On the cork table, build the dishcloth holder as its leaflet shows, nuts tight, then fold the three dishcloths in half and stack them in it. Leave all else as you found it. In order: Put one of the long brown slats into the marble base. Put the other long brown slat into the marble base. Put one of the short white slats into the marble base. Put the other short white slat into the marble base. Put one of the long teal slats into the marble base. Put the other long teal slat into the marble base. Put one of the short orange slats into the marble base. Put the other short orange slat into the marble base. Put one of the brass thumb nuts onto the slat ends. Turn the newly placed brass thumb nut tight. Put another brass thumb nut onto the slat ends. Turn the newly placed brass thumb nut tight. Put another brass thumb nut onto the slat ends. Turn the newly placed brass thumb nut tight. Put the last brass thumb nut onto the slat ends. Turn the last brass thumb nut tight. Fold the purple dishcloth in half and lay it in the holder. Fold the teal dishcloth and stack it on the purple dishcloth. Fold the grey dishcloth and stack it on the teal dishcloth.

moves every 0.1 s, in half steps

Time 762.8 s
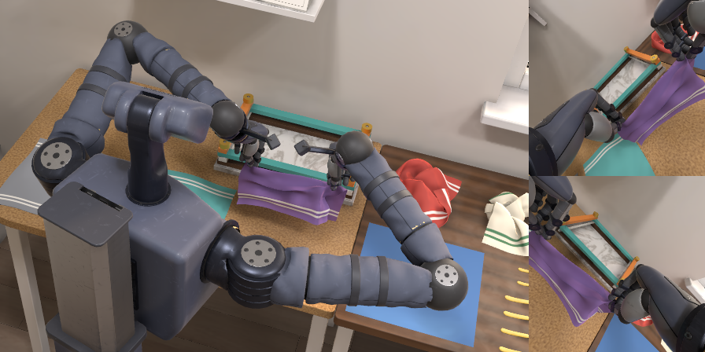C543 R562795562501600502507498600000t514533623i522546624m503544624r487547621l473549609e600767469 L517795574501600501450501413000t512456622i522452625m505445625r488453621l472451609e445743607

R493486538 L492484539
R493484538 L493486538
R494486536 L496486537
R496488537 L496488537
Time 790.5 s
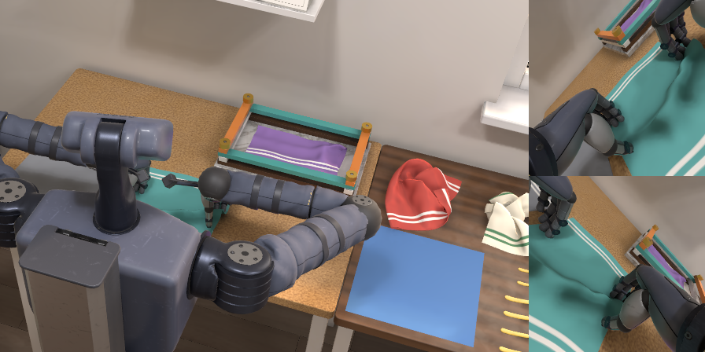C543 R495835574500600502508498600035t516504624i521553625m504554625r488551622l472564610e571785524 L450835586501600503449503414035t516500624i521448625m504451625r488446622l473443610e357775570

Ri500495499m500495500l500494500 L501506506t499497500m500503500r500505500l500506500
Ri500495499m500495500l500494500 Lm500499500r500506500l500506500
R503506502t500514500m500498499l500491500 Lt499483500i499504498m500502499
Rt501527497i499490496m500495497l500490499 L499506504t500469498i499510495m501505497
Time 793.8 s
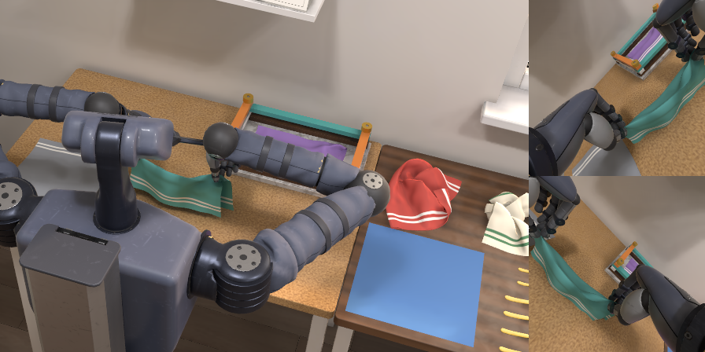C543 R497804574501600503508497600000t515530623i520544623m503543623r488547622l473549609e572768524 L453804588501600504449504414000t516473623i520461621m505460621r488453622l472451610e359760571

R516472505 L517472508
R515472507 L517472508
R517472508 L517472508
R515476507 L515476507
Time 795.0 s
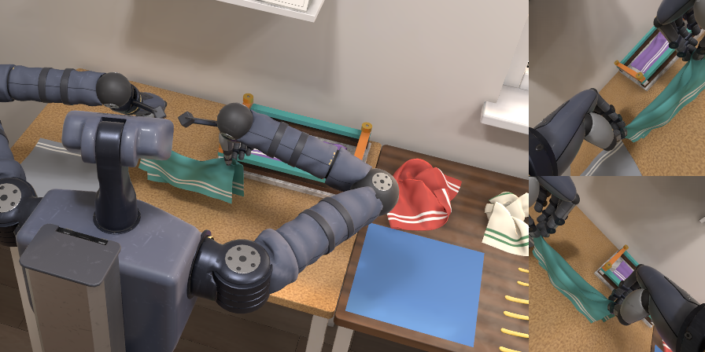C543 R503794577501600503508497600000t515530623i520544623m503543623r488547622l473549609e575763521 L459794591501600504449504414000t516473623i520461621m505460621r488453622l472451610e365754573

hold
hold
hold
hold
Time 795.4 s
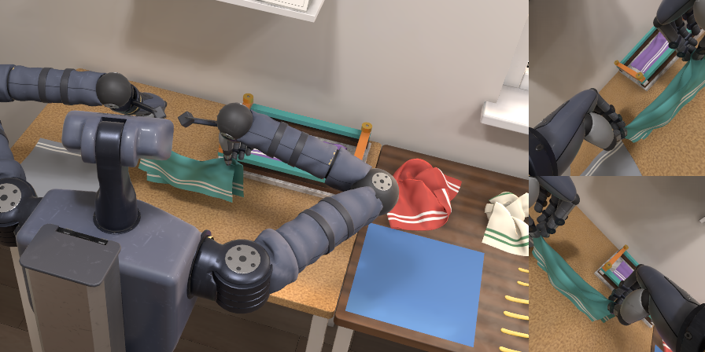C543 R503794577501600503508497600000t515530623i520544623m503543623r488547622l473549609e575763521 L459794591501600504449504414000t516473623i520461621m505460621r488453622l472451610e365754573

hold
hold
hold
hold
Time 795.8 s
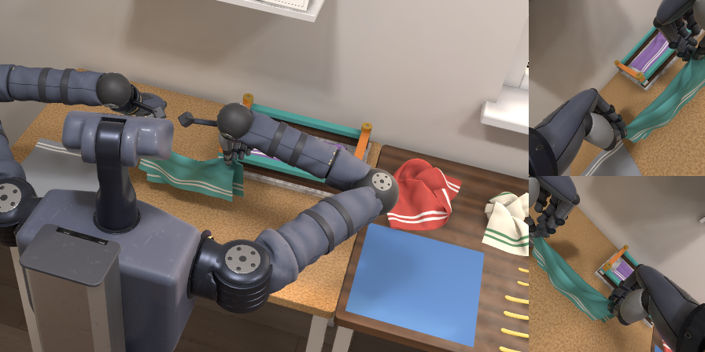C543 R503794577501600503508497600000t515530623i520544623m503543623r488547622l473549609e575763521 L459794591501600504449504414000t516473623i520461621m505460621r488453622l472451610e365754573

hold
hold
hold
B502500500
B512500500
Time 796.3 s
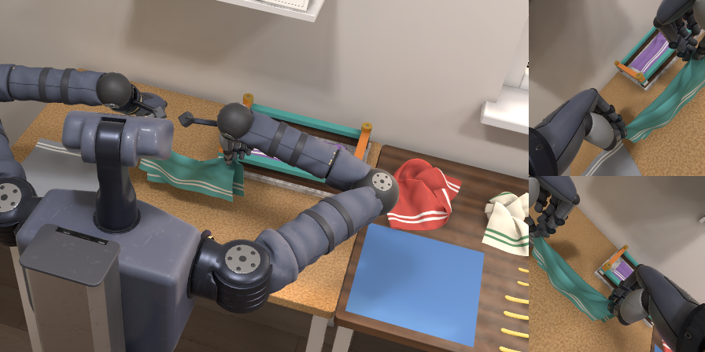C543 R504794577501600503509497600000t515530623i520544623m503543623r488547622l473549609e575763521 L460794592501600504448504414000t516473623i520461621m505460621r488453622l472451610e365754574

L502500501 B525500501
B533500506
B529501510
B515501509
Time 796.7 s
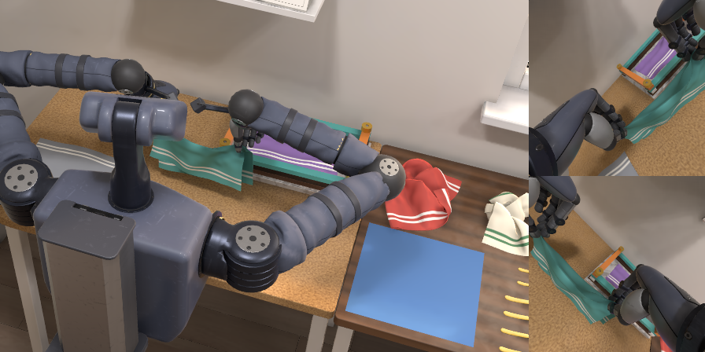C543 R509795590500600502509498600000t515530623i520544623m503543623r488547622l473549609e579763531 L465795605501600503448503415000t516473623i520461621m505460621r488453622l472451610e370754586

hold
hold
hold
hold
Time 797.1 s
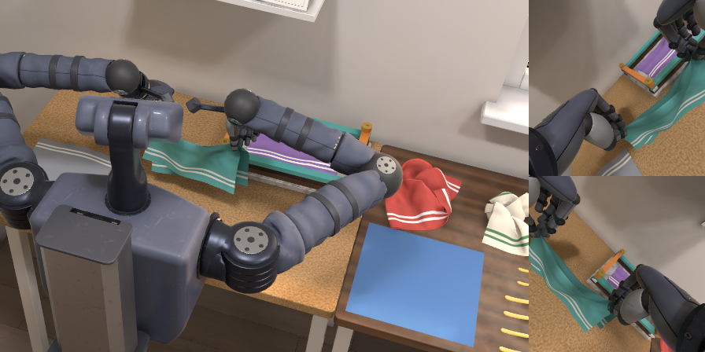C543 R507794588501600503508497600000t515530623i520544623m503543623r488547622l473549609e579763533 L463794603501600504449504414000t516473623i520461621m505460621r488453622l472451610e369754585

hold
hold
hold
hold
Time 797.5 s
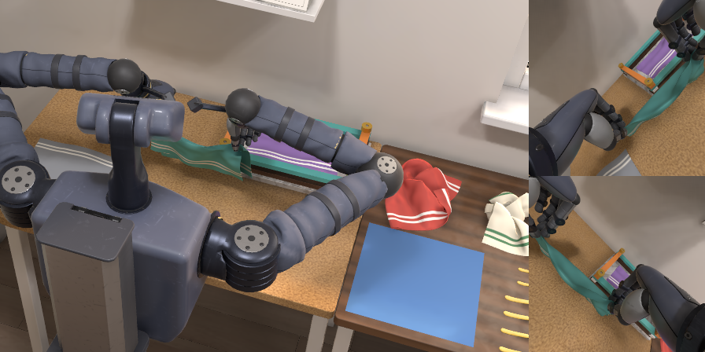C543 R507794589501600503509497600000t515530623i520544623m503543623r488547622l473549609e579763533 L463794603501600504449504414000t516473623i520461621m505460621r488453622l472451610e369754586

hold
B500500500
hold
hold
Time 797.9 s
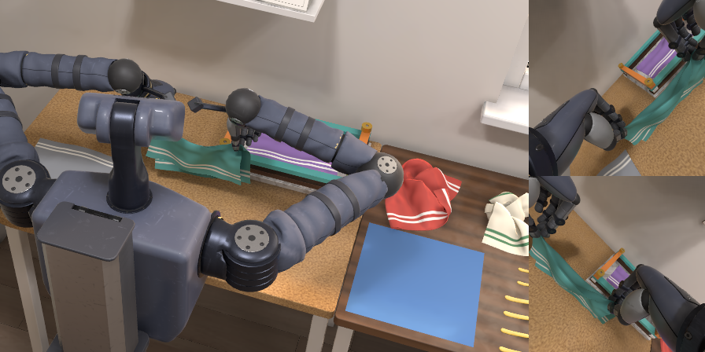C543 R507794589501600503509497600000t515530623i520544623m503543623r488547622l473549609e579763533 L463794604501600504449504414000t516473623i520461621m505460621r488453622l472451610e369754586

R506498499 L506498499
R513496500 L512496497
R522492497 L521492496
R529490495 L528490497
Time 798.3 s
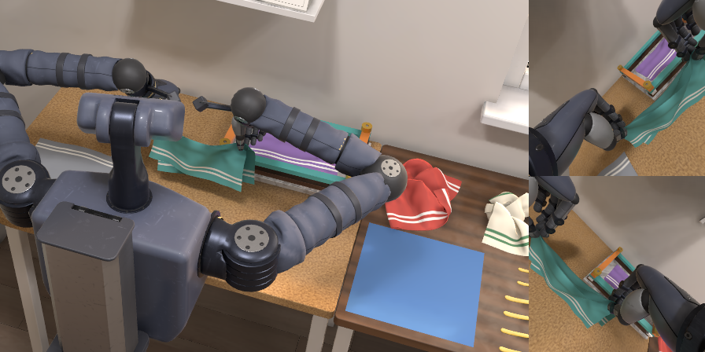C543 R511793589501600503509497600000t515530623i520544623m503543623r488547622l473549609e581763531 L467793603501600504449504414000t516473623i520461621m505460621r488453622l472451610e372753587

R534488496 L535488495
R539486496 L539486493
R542486495 L541486494
R542486495 L541486494
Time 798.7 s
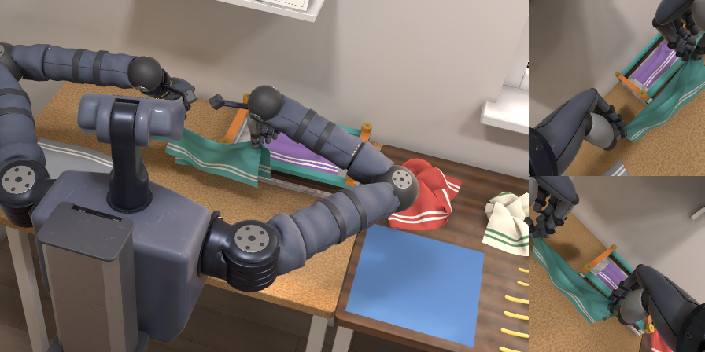C543 R520790588501600503509497600000t515530623i520544623m503543623r488547622l473549609e585763524 L475790602501600504449504414000t516473623i520461621m505460621r488453622l472451610e380751590

R539486496 L541486494
R539486496 L541486494
R542488495 L542488495e542482505
R544490496 L542488495
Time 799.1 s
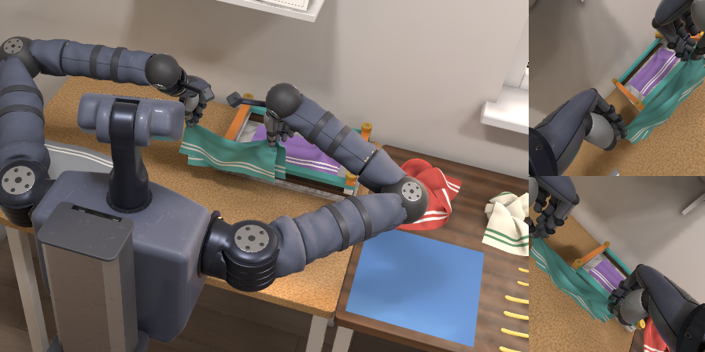C543 R529788587501600503509497600000t515530623i520544623m503543623r488547622l473549609e589763517 L484788601501600504449504414000t516473623i520460621m505460621r488453622l472451610e390747592

R544492496 L542490495
R542492498 L542492498
R542492498 L542492498
R542492498 L541492497
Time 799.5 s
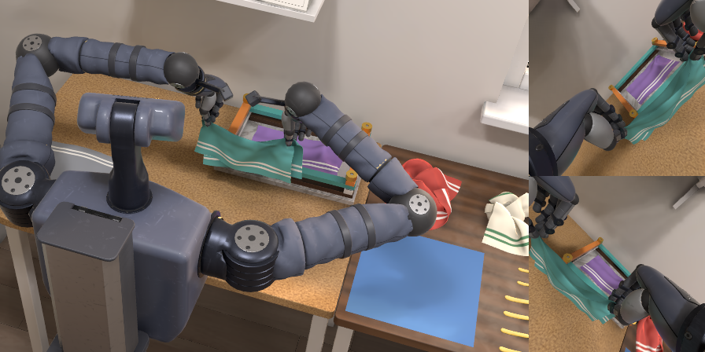C543 R538786587501600503509497600000t515530623i520544623m503543623r488547622l473549609e592764509 L494786600501600504449504414000t516473623i520460621m505460621r488453622l472451610e400746593

R542492495 L541492497
R542492495 L544492496
R542494498 L544492496
R542494498 L542494498
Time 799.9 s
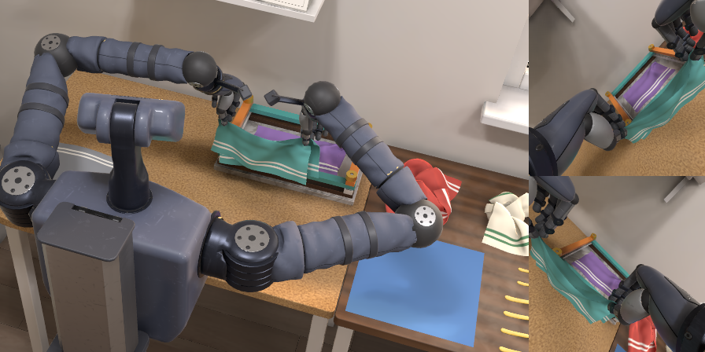C543 R548784586501600503509497600000t515530623i520544623m503543623r488547622l473549609e594765503 L503784600501600504449504414000t516473623i520460621m505460621r488453622l472451610e409744593

R541494500 L541494500e538490494
R539492503 L539494503
R534494512 L534494512
R531498522 L528498522
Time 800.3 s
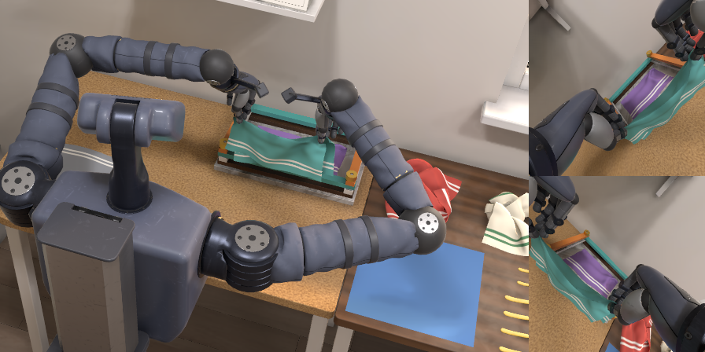C543 R556783588500600503509497600000t515530623i520544623m503543623r488547622l473549609e595765499 L512783601501600504449504414000t516473623i520460621m505460621r488453622l472451610e418743592

R526500531 L526500531
R523500536 L524502534
R521500537 L521502537
R520502536 L520502536
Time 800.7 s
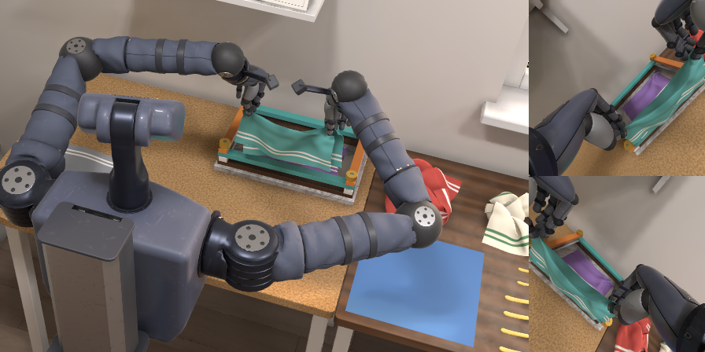C543 R561783596500600502509498600000t515530623i520544623m503543623r488547622l473549609e594766503 L517783609501600504449504414000t516473623i520460621m505460621r488453622l472451610e422745591

R519504538 L517504536
R514508540 L514506540
R512510540 L512510540e511506499
R511512537 L511512537
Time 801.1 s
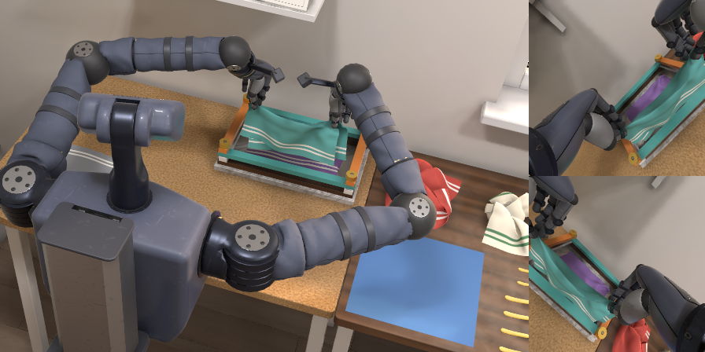C543 R564785604500600502508498600000t515530623i520544623m503543623r488547622l473549609e592766509 L520785618501600504449503414000t516473623i520460621m505460621r488453622l472451610e426747591

R509518527 L509518530
R505526519e498504506 L507526521
R503530512e500502500 L503530510
R501530506e501510498 L502530504
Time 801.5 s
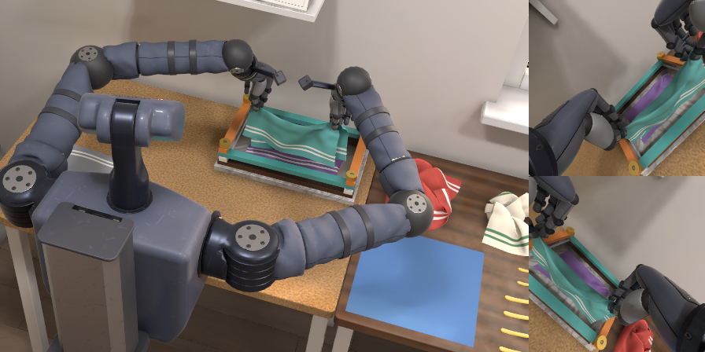C543 R566791608501600502509498600000t515530623i520544623m503543623r488547622l473549609e591767511 L521791622501600504449504414000t516473623i520460621m505460621r488453622l472451610e427750592

R502524501e502508494 L500524503
R500518500e501506498 L500518500
L498510499
R498502499
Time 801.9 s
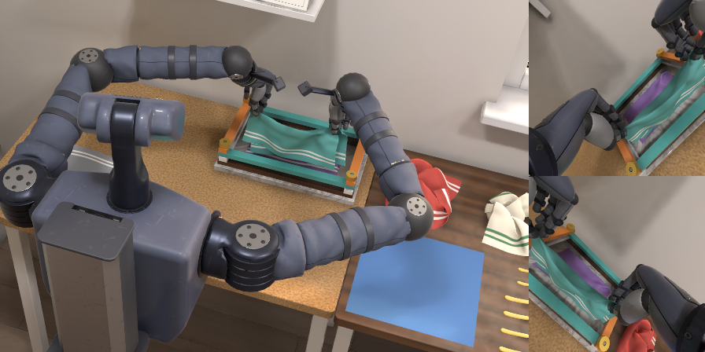C543 R566794608501600503509497600000t515530623i520544623m503543623r488547622l473549609e592769511 L521794622501600504449504414000t516473623i520460621m505460621r488453622l472451610e427752592

hold
R500500500
hold
hold
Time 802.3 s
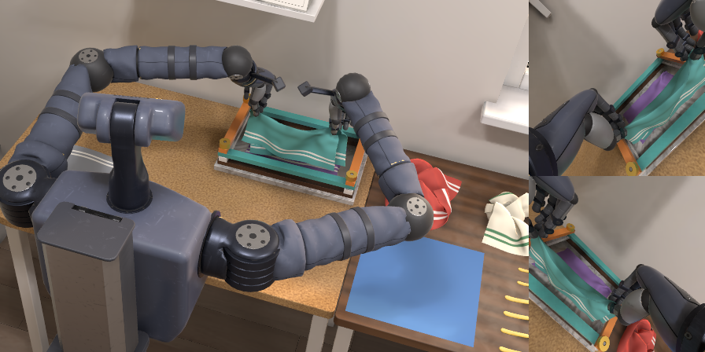C543 R566794608501600503509497600000t515530623i520544623m503543623r488547622l473549609e592769511 L521794622501600504449504414000t516473623i520460621m505460621r488453622l472451610e427752592

hold
hold
hold
hold
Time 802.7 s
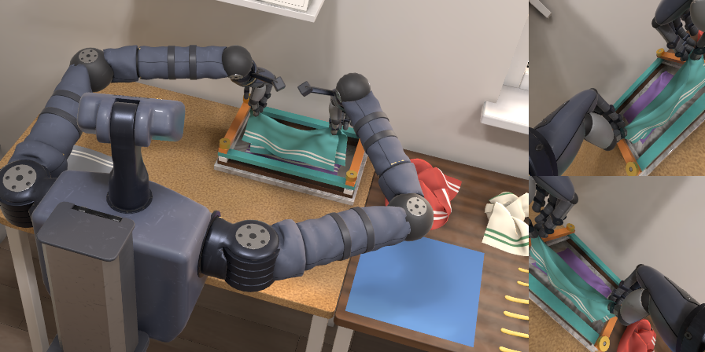C543 R566794608501600503509497600000t515530623i520544623m503543623r488547622l473549609e592769511 L521794622501600504449504414000t516473623i520460621m505460621r488453622l472451610e427752592

hold
hold
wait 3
R499502502 L500504500
R500506503 L500508503
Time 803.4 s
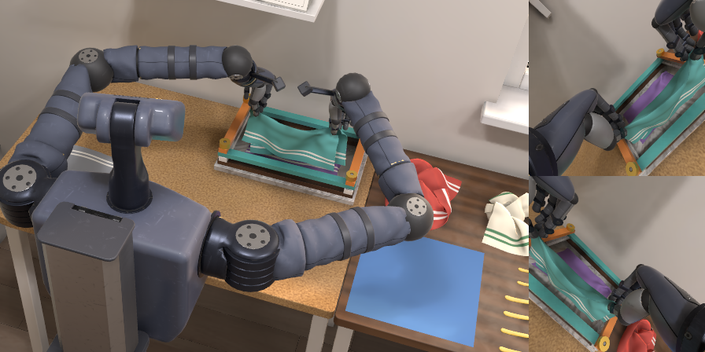C543 R566794609501600503509497600000t515530623i520544623m503543623r488547622l473549609e592769511 L521794622501600504449504414000t516473623i520460621m505460621r488453622l472451610e427752592

R502512504 L500512503
R502516507 L500516503
R502518507 L500520503
R502520507 L500522503
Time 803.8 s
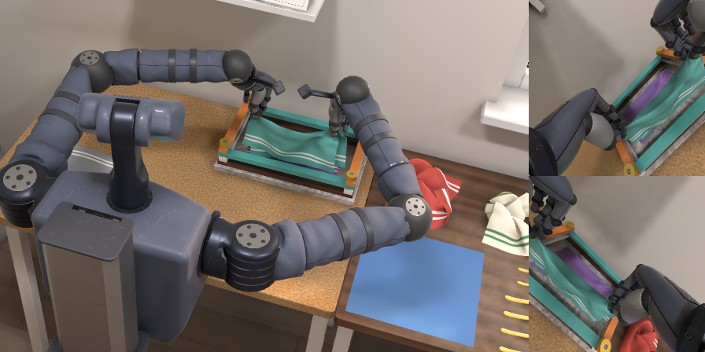C543 R566798610501600503509497600000t515530623i520544623m503543623r488547622l473549609e592770511 L521798623501600504449504414000t516473623i520460621m505460621r488453622l472451610e427754593

R502522507 L501524506
R501522506 L501524506
R502522507 L502522507
R501520508 L502522507
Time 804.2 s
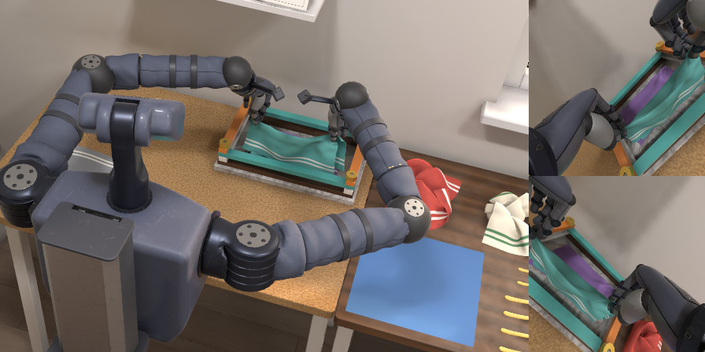C543 R567803611501600503509497600000t515530623i520544623m503543623r488547622l473549609e591772512 L522803624501600504449504414000t516473623i520460621m505460621r488453622l472451610e427757593

R503520510 L503520510
R504520511 L503518512
R504520514 L504518514
R504518514 L504518514
